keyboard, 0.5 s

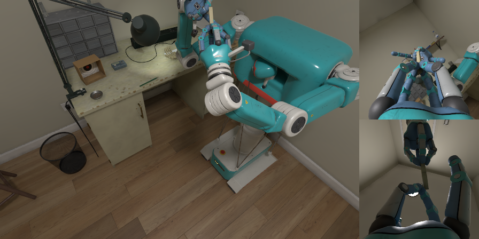R 74 218 594, 20 -23 -95, 68 -67 30, 0, tips 0 -2 120, 76 0 122, 0 2 121, -84 0 118. L 92 247 533, -8 -38 92, 100 -3 7, 4, tips 0 9 123, 5 0 123, 0 -8 123, -5 0 123. Camera 1540, 0 77 64, 100 -1 0

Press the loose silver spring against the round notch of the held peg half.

R> s1 i13 q3 l19 thumb 0 2 -1 middle 0 2 1 L> x4 thumb 0 0 -1
